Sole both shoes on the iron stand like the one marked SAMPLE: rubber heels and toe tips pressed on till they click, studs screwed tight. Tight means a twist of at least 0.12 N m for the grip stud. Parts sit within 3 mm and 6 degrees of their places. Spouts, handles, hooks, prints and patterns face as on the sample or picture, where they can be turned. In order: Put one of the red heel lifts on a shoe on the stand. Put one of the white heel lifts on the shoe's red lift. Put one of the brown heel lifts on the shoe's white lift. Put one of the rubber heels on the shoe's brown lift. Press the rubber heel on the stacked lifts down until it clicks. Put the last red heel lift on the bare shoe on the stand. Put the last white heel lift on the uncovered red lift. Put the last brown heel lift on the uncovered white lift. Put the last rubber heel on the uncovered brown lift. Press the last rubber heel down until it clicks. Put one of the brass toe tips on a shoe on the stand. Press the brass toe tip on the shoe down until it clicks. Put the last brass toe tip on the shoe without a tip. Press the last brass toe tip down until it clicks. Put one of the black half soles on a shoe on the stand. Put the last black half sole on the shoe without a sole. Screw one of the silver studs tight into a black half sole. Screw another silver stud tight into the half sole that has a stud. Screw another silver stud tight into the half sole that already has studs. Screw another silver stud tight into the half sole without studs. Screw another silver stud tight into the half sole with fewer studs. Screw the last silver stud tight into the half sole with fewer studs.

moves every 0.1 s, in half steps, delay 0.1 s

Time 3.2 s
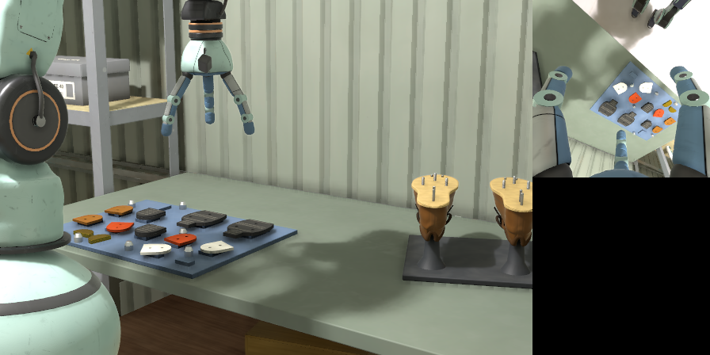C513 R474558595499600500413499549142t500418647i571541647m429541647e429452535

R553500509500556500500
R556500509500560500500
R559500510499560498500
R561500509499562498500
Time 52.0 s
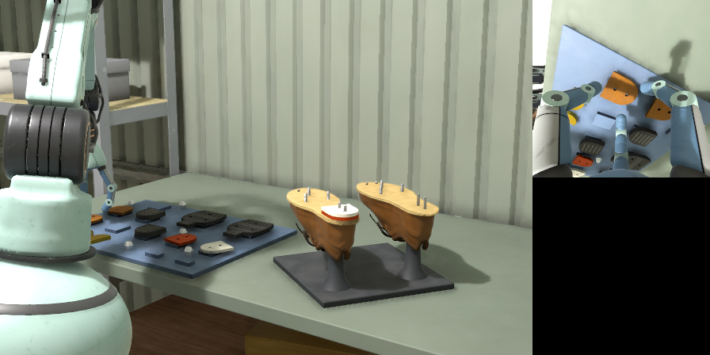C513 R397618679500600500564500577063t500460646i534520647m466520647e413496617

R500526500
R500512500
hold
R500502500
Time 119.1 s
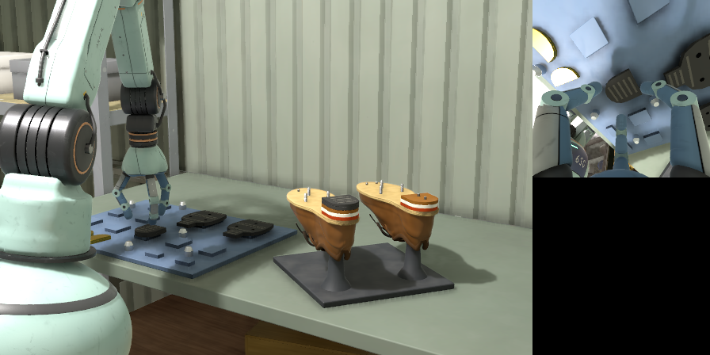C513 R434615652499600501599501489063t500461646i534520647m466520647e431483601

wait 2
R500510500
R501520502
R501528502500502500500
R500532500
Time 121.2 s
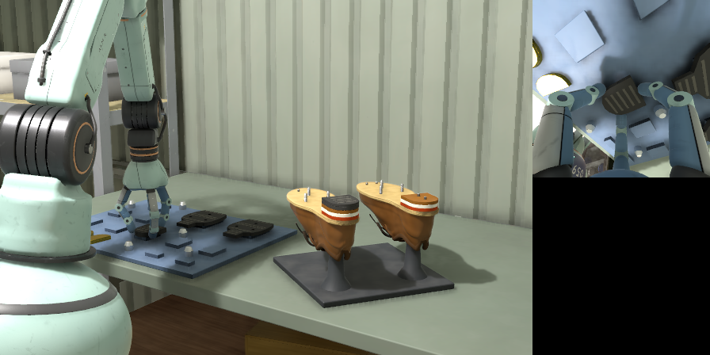C513 R435623652499600501599501488053t500466647i530518647m470518646e432487606

R500490500
R500478500
R503460498
R510442494500498500500
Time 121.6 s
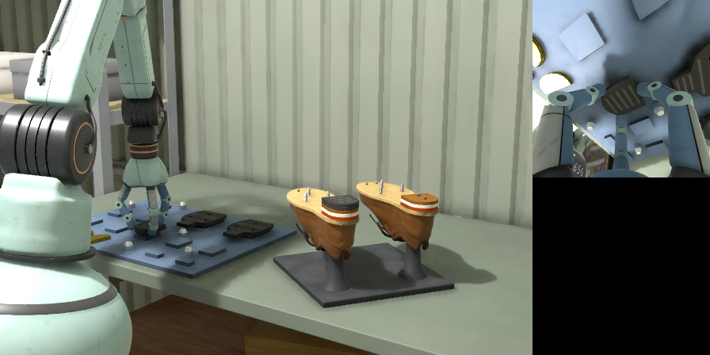C513 R435620653499600501599501488051t500466646i530516646m471517646e432485604

R517434490500494500500
R527434487497492499500
R536436482497492499500
R544442477500490500500
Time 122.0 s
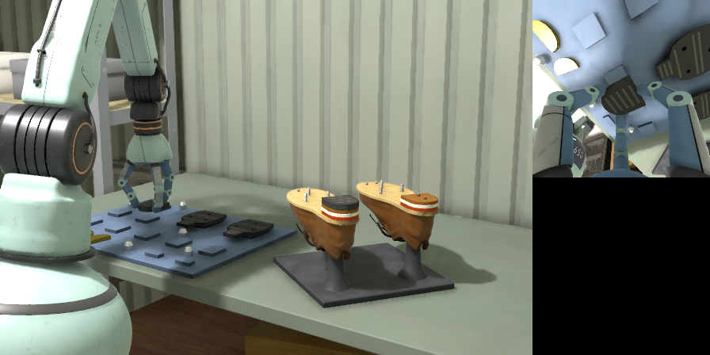C513 R438607651500600501600500492051t500466646i530516646m471517646e432478594

R554448474500488500500
R563454469499488498500
R571460464499486498500
R578464460497484499500
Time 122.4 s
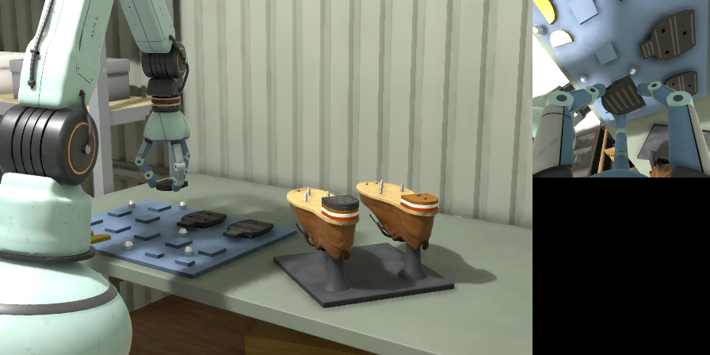C513 R450595645499600501600501500051t500466646i530516646m471517646e433473584

R585466456497482499500
R590466455499480498500
R590466455499478498500
R590468453499476498500
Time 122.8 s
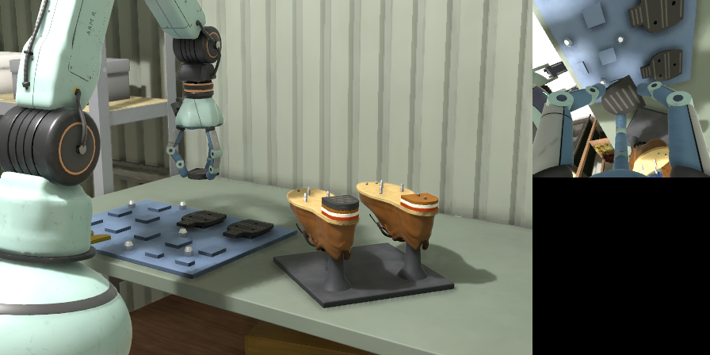C513 R468587635499600501599501514051t500466646i530516646m471517646e435470576

R590472453499476498500
R591474454499478498500
R591478454497478499500
R593482453497476499500
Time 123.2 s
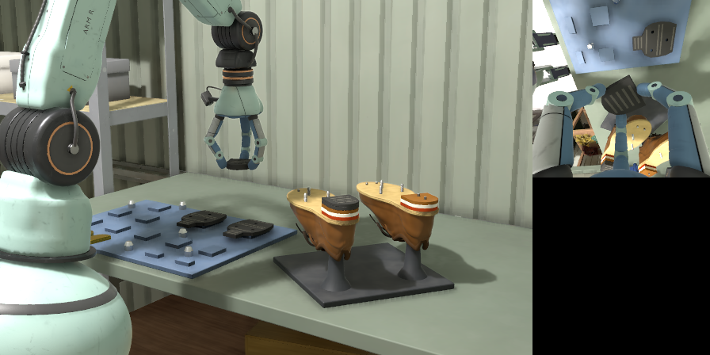C513 R488581625499600501595500531051t500466646i530516646m471517646e438470572

R592488452499476498500
R594492451499478498500
R590496453499478498500
R591498454499478498500
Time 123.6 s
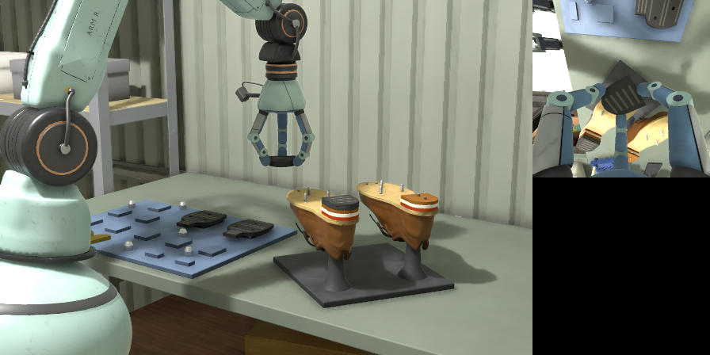C513 R508578614499600501588501547051t500466646i530516646m471517646e446472573

R595500452499478498500
R597500451499480498500i487494496
R592500452499482498500
R590500453499482498500
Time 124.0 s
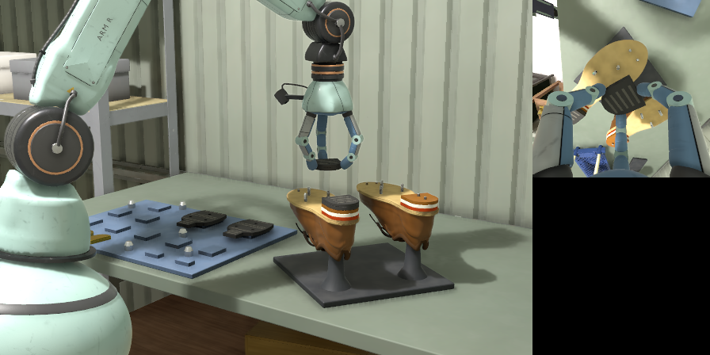C513 R529577604499600501579500561051t500466646i529516646m471517646e458477573

R592502452499482498500
R592504452499484498500
R590506453499486498500
R587510455499488498500
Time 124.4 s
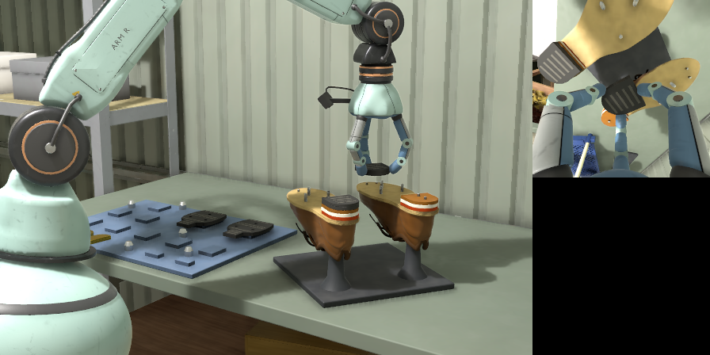C513 R549578593499600501570500571051t500467646i529517646m471517646e471486571

R571516464
R552520475500498500500
R527518487500498500500
R510514494
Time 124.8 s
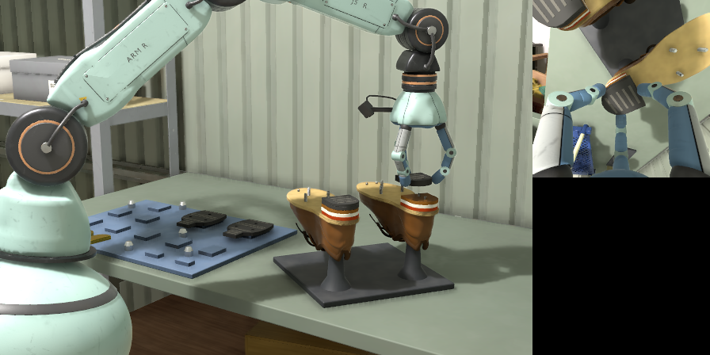C513 R565581585499600501566500575051t500467646i529517646m471516646e484496568

R502506499
hold
hold
hold
hold
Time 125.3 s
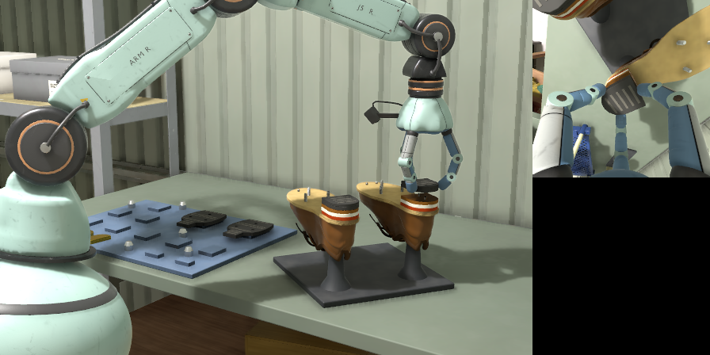C513 R567583584499600501565500576051t500467646i529517646m470517646e485498568

R500506500
R500512500
R500512500
R500508500
R500508500
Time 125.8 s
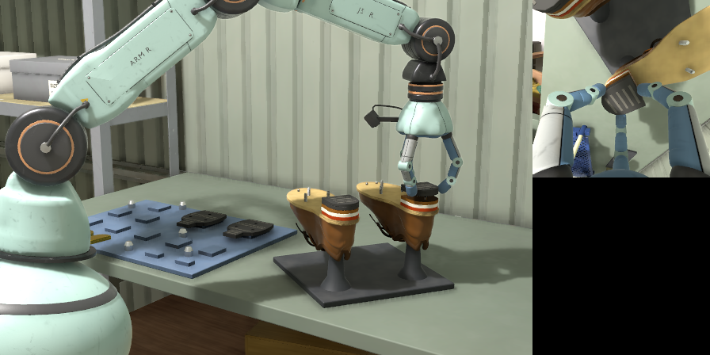C513 R567584584499600501565500576051t500467646i529517646m470517646e486498568

R500508500
R500506500
R500506500
hold
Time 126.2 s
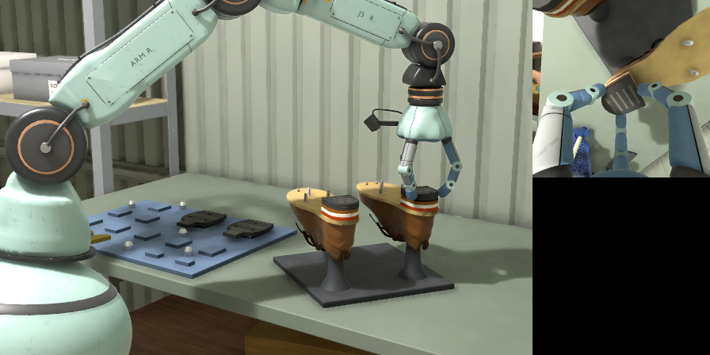C513 R567586584499600501565500576051t500467646i529517646m470517646e486498568

hold
Ri488492496m513494496
hold
hold
Rt500505499i494496498m507497498
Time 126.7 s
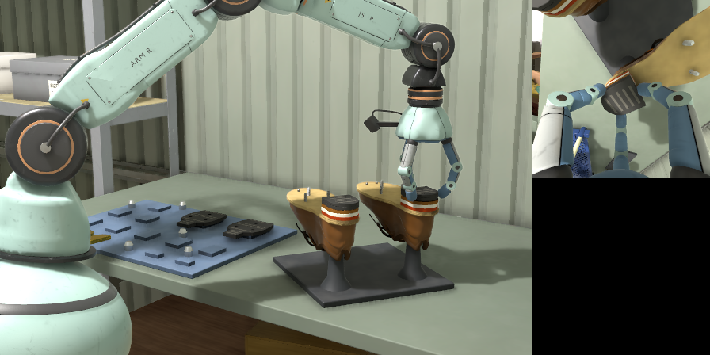C513 R567586584499600501565500576051t500467646i530516646m471517646e486499568

Rt500499500i500501500m500499500
Rt500498500i501502500m498501500
Rt500496500i503503500m496501500
Rt500496500m496502500
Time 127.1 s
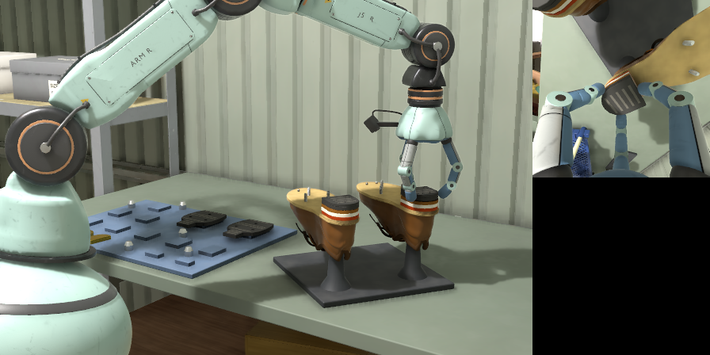C513 R567586584499600501565500576055t500465646i531518646m469518646e486499568

hold
hold
Rt500499500i501500500
R500494500
R501484502i501500500
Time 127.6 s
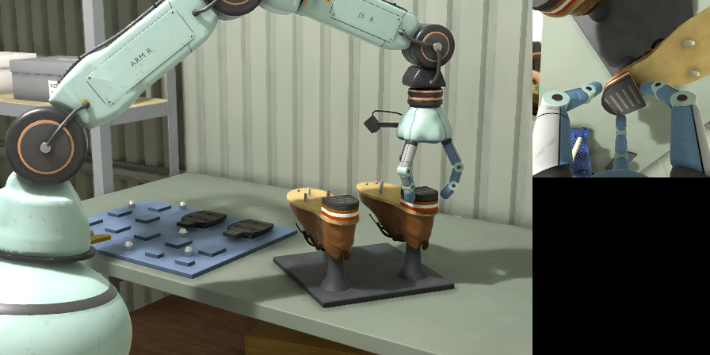C513 R567587584499600501565500576062t500461646i533519646m466519646e486499568

R503480505
R507484508
R514492517
R526496529
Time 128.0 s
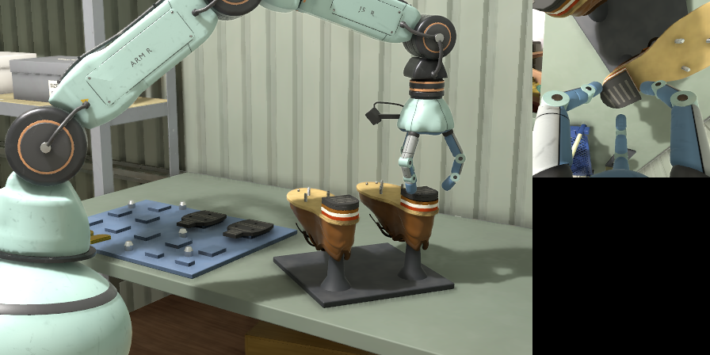C513 R568583586499600501565500576062t500461646i534519646m466519646e486499568

R527500531
R518502524
R511500515
hold
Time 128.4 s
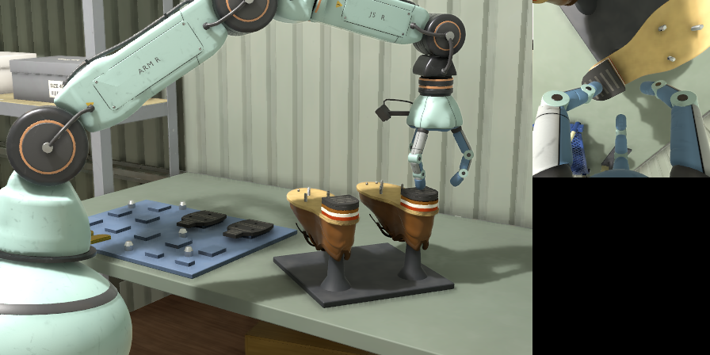C513 R573583591499600500565500576062t500461646i534519646m466519646e490505571

hold
hold
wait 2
R500506500
R500512500
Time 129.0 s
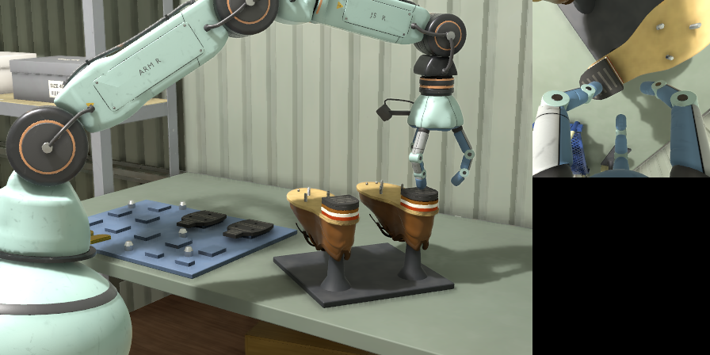C513 R573583592499600501565500576062t500461646i534519646m466519646e491506571

R500516500
R500522500
R501528502
R502536503503500501500
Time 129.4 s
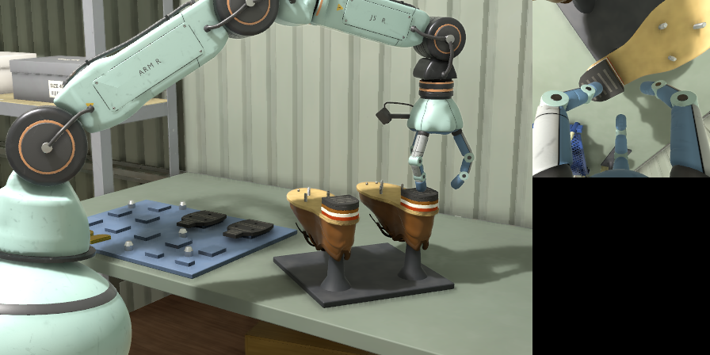C513 R573584591499600500565501576062t500462645i534519646m466519646e491506571

R502540503t500498502
R502542503t500497503
R505542504t500496504
hold
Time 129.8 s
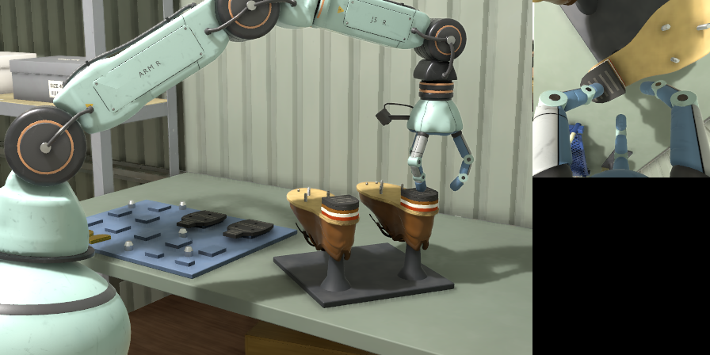C513 R573585591498600498565503576061t500463644i534519646m466519646e492508572

R505532504t500494505
R505522504
R505510504t500493505
R502502503t500493504
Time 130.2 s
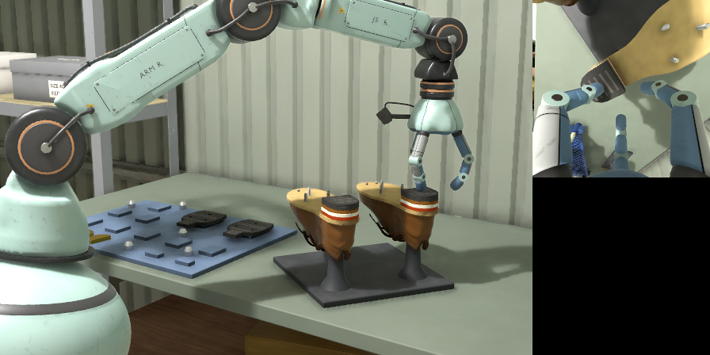C513 R573584591497600498565503576061t500463646i534519646m466519646e492508572

R501496502
R500494500t500494501
hold
Rt500502498
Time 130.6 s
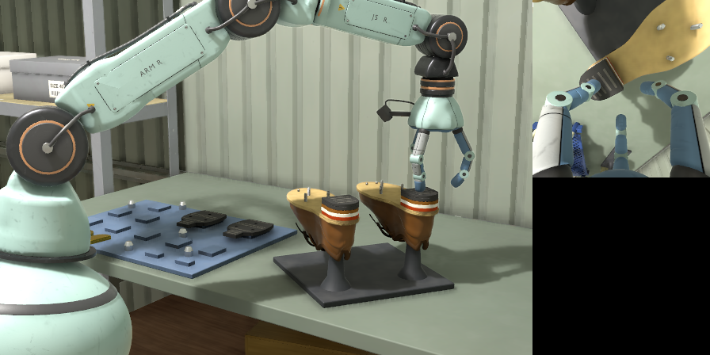C513 R573583592498600500565501576065t500457650i534519646m466519646e491507571

Rt500504497
R500498500
Rt500502499
hold
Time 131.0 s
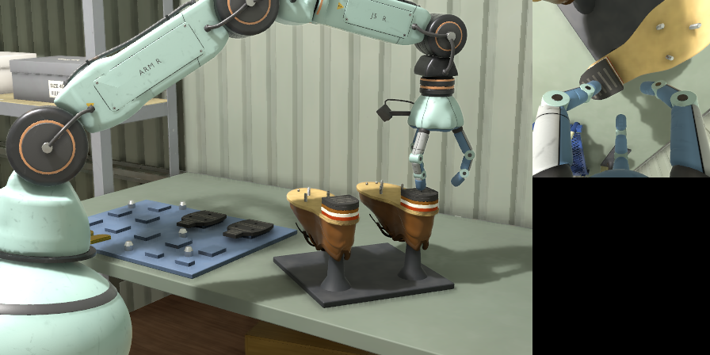C513 R573583592499600501565500576063t500459647i534519646m466519646e491506571

hold
R500490500
R500476500
R500460500
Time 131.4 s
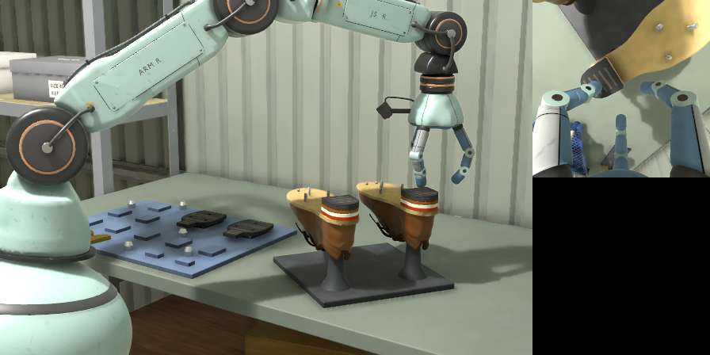C513 R573581592499600501565500576063t500460647i534519646m466519646e491506571

R500450500
R500460500
R500476500
hold
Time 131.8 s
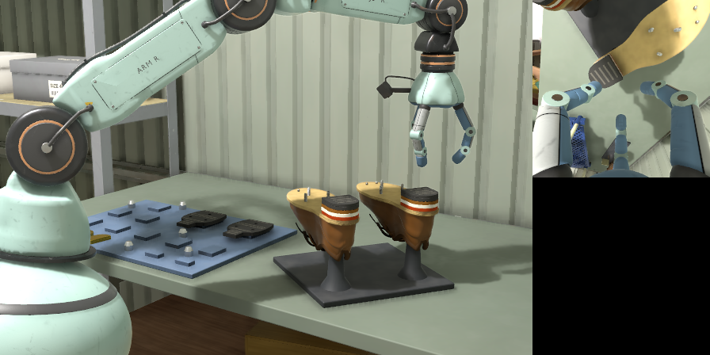C513 R573572592499600501565500576063t500460647i534519646m466519646e490504570

hold
hold
Rt500498501i502501501m498502501
Rt500488503i511506503m489507503
Rt500476503i524514503m476514503
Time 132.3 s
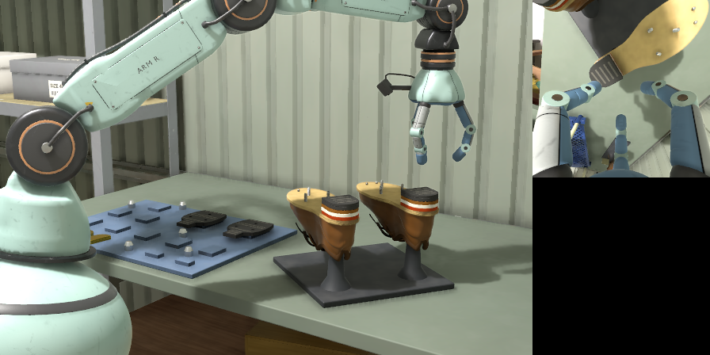C513 R573571592499600501565500576065t500459647i535520647m465520647e490504570

Rt500464500i531518500m469518500
Rt500472498i527516497m473515497
Rt500481497
Rt500491497m493504498
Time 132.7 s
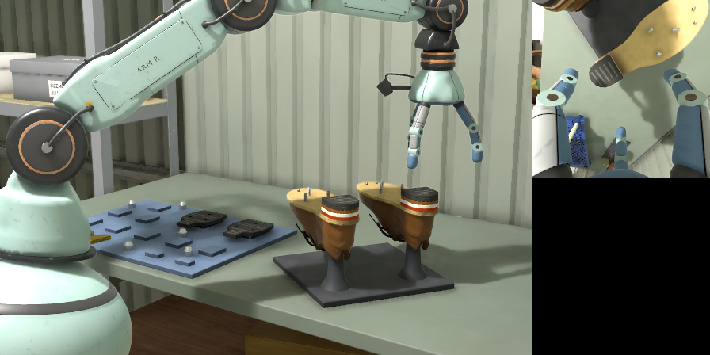C513 R573572592499600501565500576138t500423649i567538648m433539648e490504570

hold
Rt500500499
R495494503t500513500i490494500m510494500
R485482506
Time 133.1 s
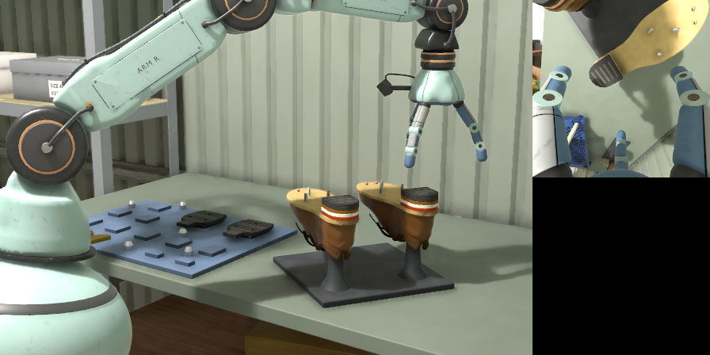C513 R573571592499600501565500576142t500418647i571541647m429541647e490504570

R461476513500498500500t500512500i490495500m509495500
R434480522500494500500t500507499i491495499m509495499
R413484529500490500500t500506500i491495500m509495500
R403490533500486500500t500505500i491494500m510495500
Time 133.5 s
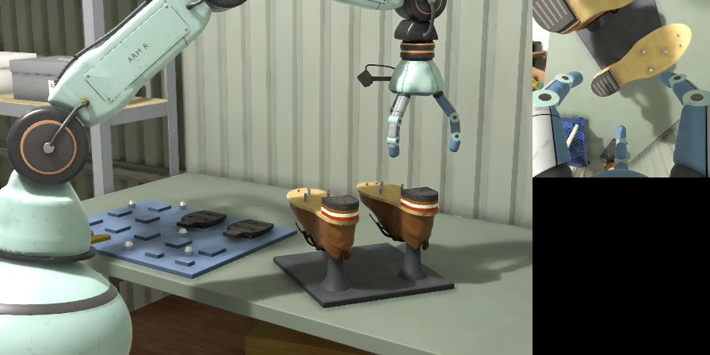C513 R562567595499600501563500578116t500434647i557533647m443533647e482495571

R399496533500482500500t500505500i490494500m510494500
R397500534500478500500t500507500i490494500m510494500
R398502536500476500500t500508500i490494500m510494500
R398504536499476503500t500508500i490494498m510494499
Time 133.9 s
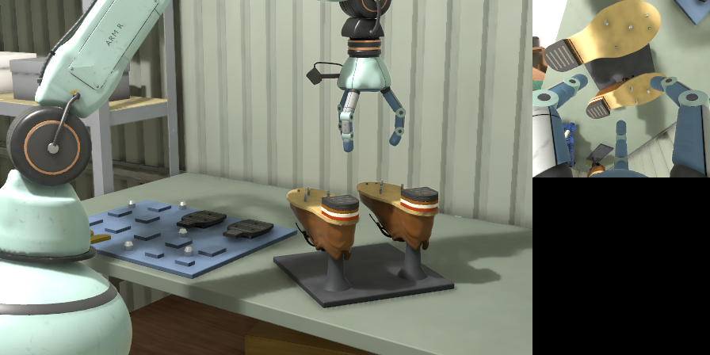C513 R540567603500600501551499586094t500441647i545526647m454526647e464481572

R401508532499476503500t500508500i490494494m510494494
R402512534501474502500t500508500i490494490m510494490
R400514535501470502500t500508500i489494488m511494487
R400518535500470500500t500511494i490494491m510494491
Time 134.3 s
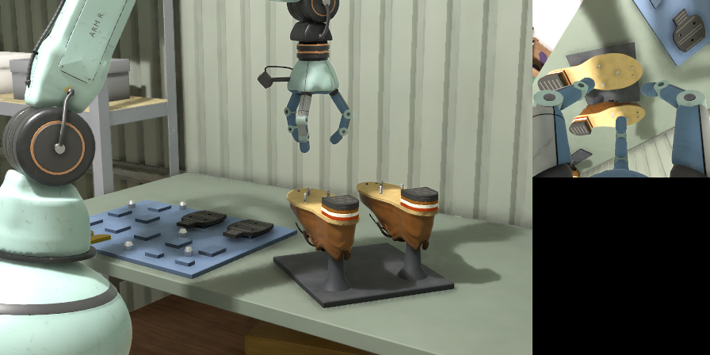C513 R518569610500600501533499594067t500451647i532518639m467519640e449473571

R400522535500470500500t500512491i490495495m510494495
R402522534501470502500t500512488i491495498m509495498
R403524533501468502500t500512491i489494500m511494500
R403524533501468502500t500510494i490494500m511494500
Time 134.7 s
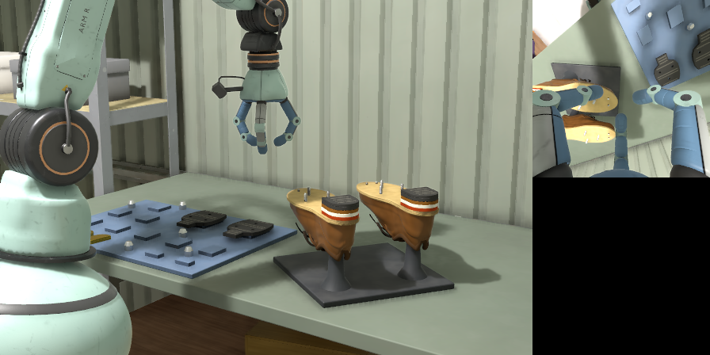C513 R495574618500600501510499600039t500466636i521512633m479512633e438469569

R402524534499468503500t500507498i490494500m510494500
R402524534498468501500t500505499i495497499m505497499
R404524534500470500500t500505500i496498500m504498500
R402526534501470502500t500506500i498499500m502499500
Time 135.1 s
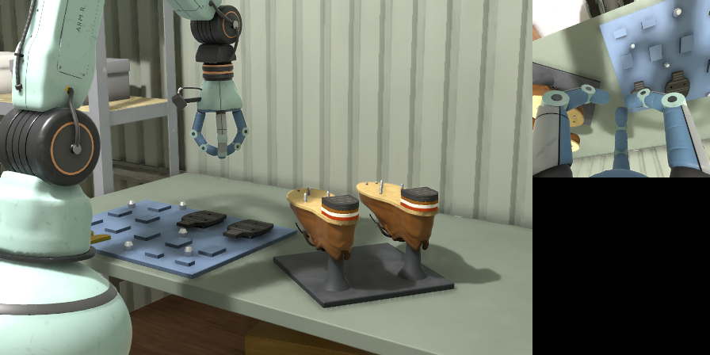C513 R473579625500600500485500599018t500475633i511506633m489506633e432467568

R402526534501468502500t500511500i499500500m501500500
R402524534501470502500t500503499i497498498m503498498
R400524535501472502500t500504500i500499500m501500500
R402526534501472502500t500505500
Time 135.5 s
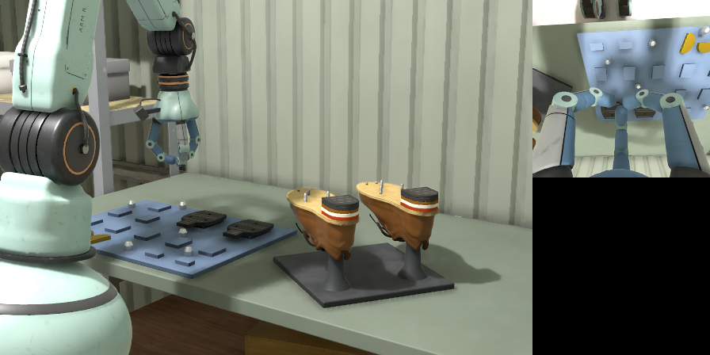C513 R452585632501600500463500593009t500483632i509505632m491505632e429467569

R400526535501472502500t500505501i501501501m499500501
R402526534501474502500t500503500i500501500
R408528532501478502500t500501499i497499498m503498498
R416532530501480502500t500502500i501500500m499500500
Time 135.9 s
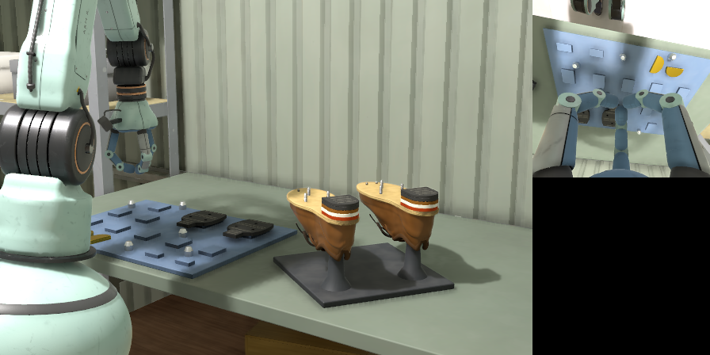C513 R430591639501600500444500583007t500487633i509506633m491505633e427468575

R427538526501482502500i501500500
R440546523501486502500m498501501
R451552519499488503500
R460560514499488503500
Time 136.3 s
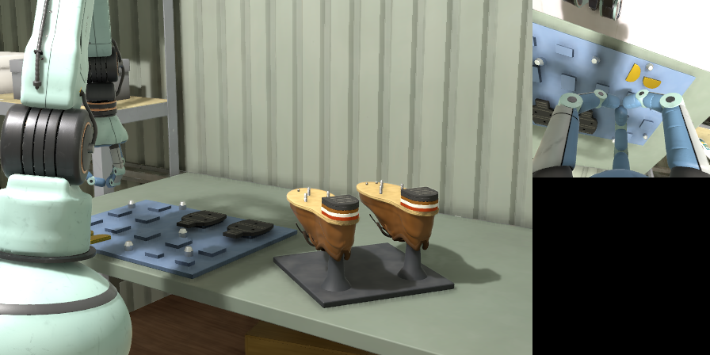C513 R415600645501600500434500575006t500489633i510505632m490505633e424472585

R471562510501490502500
R482560506503494501500
R490550503501496502500
R497530502
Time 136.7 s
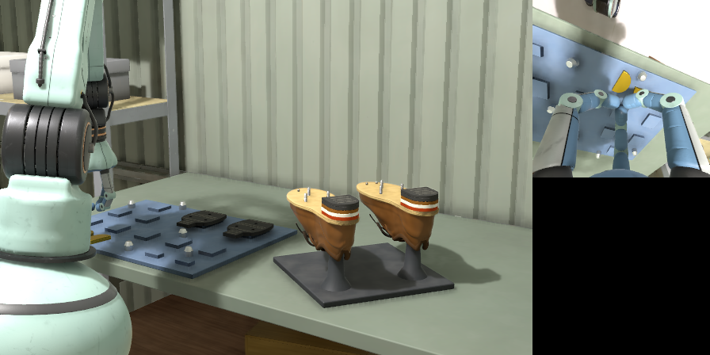C513 R409613646500600500430500571006t500489633i510505632m490505633e421478597

R500514500
hold
hold
R500500500
hold
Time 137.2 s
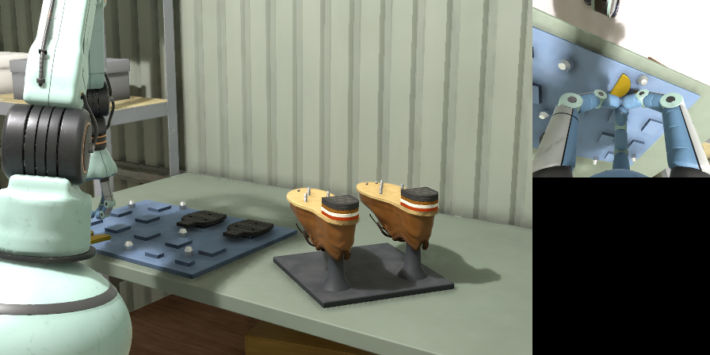C513 R409616647499600500429500571006t500489633i510505632m490505633e421481600

hold
R500512500
R500526500
R500538500
R498540501
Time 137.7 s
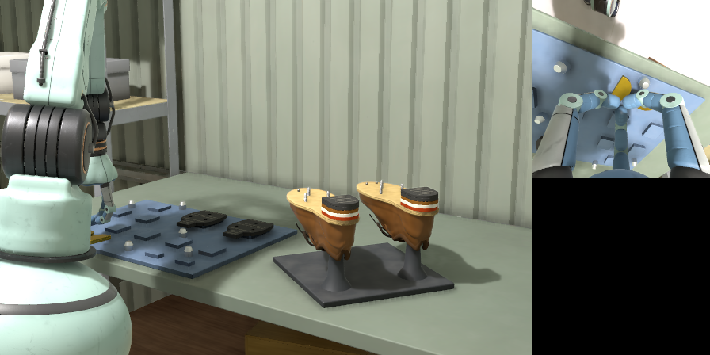C513 R409620647499600500429500571006t500489633i510505632m490505633e421482602

R500534500
R500522500
R500514500
R502510499
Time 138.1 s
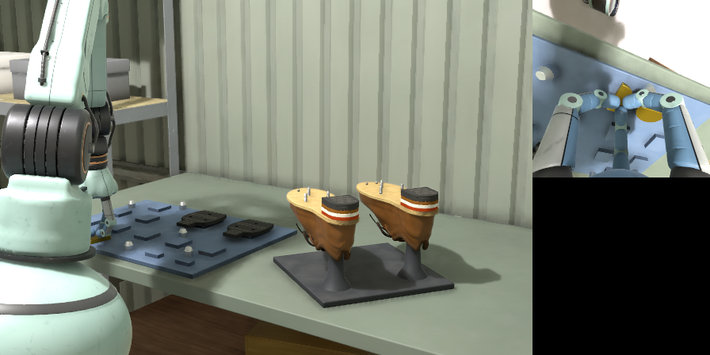C513 R409626647499600500429500571006t500489633i510505632m490505633e420486608

R506506494
R513504490
R518504487t500499501
R519502485i500500501
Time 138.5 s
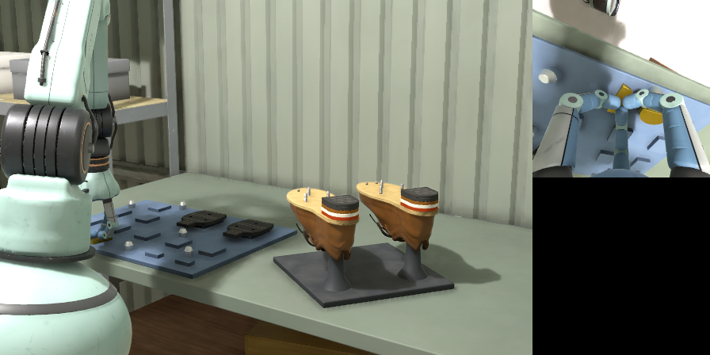C513 R411627646499600500429499571005t500490632i510505632m491506632e421487608

R515502487t500498501
R511502491
R507496496
R503490498t500498501
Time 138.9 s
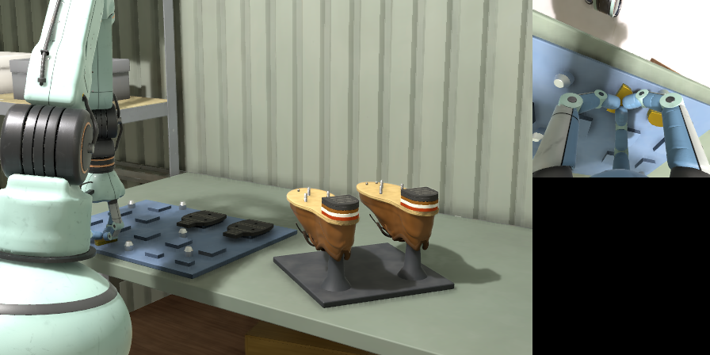C513 R413626643499600500429499571006t500489632i510505632m490506632e422486607

R502488499t500499500
R500488500t500501500
hold
R500498500
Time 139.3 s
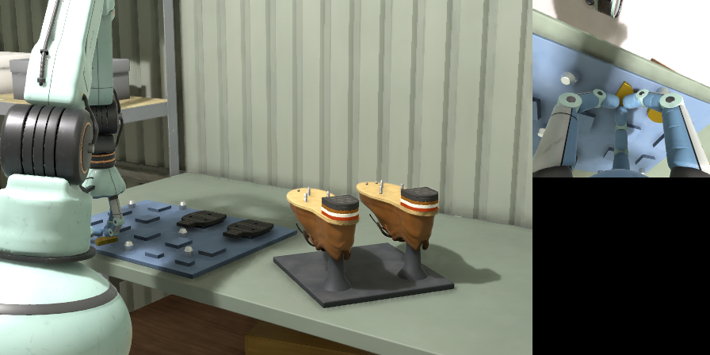C513 R414624643499600500429500571007t500488633i510505633m490506633e423484605

hold
hold
R500488500500492500500t500494500i505503500m495503500
R500476500501480497500t500483502i513508500m487508500
R499472498501472497500t500484501
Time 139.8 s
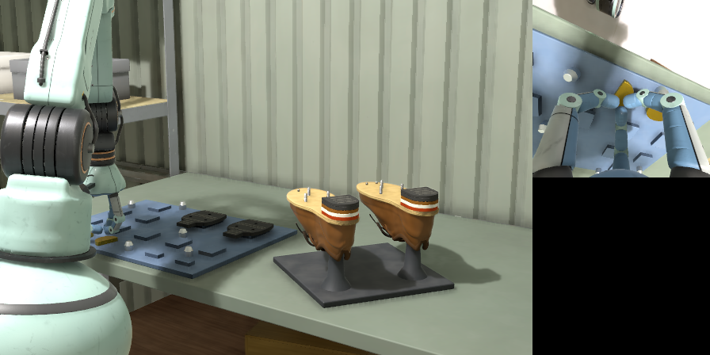C513 R414622643500600500426500567011t500486633i512507633m488507633e423483604

R497472499500466500500t500490500
R495482496498466501500
R493494495500468500500t500500499m498501500
R494510497500470500500t500500499
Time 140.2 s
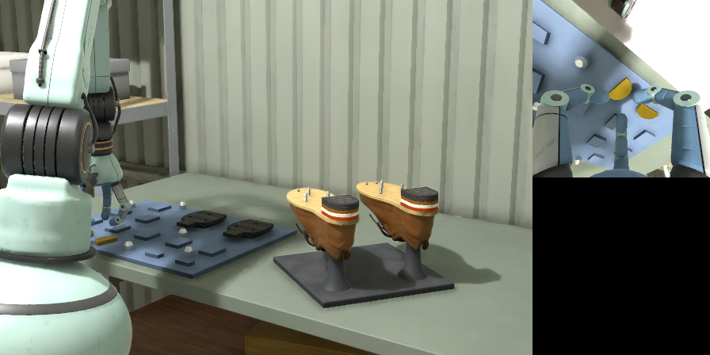C513 R413617643500600500412500547037t500473633i523513633m477513633e422480600

R496522498500472500500
R500520500500482500500
R500512500500492500500
hold
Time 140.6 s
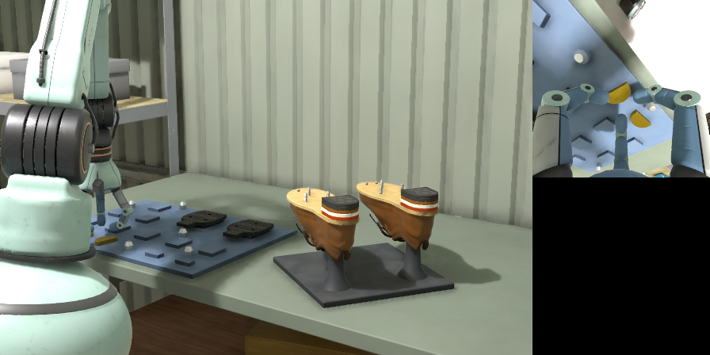C513 R412621642500600500405500531037t500473632i523513633m477514633e422482602

hold
R500500500
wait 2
R498510501
R498522501
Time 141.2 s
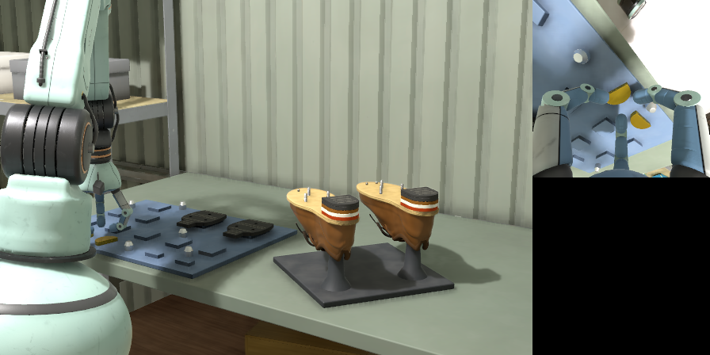C513 R412622642500600501405500531037t500473632i523513633m477514633e422482602

R499532503
R499534503
R498524501
R498512501
